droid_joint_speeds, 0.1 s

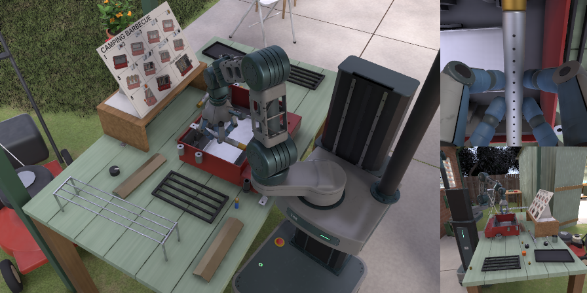R joints 51 58 6 127 0 47 -71, 72 -412 166, 0 0 -100, 79 -61 1, 30, tips 0 -24 156, 25 0 156, 0 25 156, -24 0 156. Torso joints 585. Base. Camera 843 264 1167, -53 -45 -72, -65 76 -1

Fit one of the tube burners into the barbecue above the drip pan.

[0.03, -0.01, 0.13, 0.02, -0.01, -0.15, -0.06, 0.91, 0.000, 0.000, 0.000, 0.000, 0.000, 0.000, 0.000, 0.000, 0.000, 0.000, 0.000, 0.000, 0.001, 0.000, 0.000, 0.00]
